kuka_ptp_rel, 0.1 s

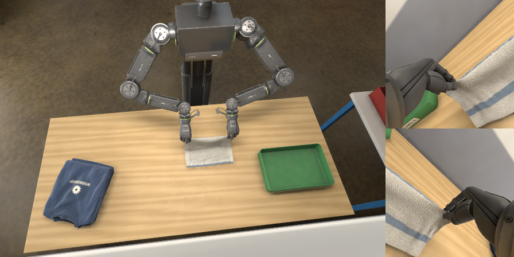R joints 46 42 -91 113 -3 -72 92, 466 -118 139, 20 -1 -98, 98 -2 20, 0, tips 13 32 104, 18 43 106, 3 43 107, -11 38 102, -24 40 92. L joints 56 43 -102 114 -1 -70 99, 466 121 139, 19 0 -98, -98 1 -19, 0, tips 13 -33 106, 19 -45 106, 5 -46 107, -10 -38 103, -23 -40 92. Torso joints 891. Base. Camera 967 -158 1320, -44 6 -90, 10 99 1

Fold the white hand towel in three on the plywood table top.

R: PTP_REL {A1 0.47, A2 -0.88, A3 0.34, A4 -2.44, A5 2.17, A6 1.51, A7 -1.09}
L: PTP_REL {A1 0.37, A2 -0.92, A3 0.22, A4 -2.45, A5 2.20, A6 1.73, A7 -1.11}
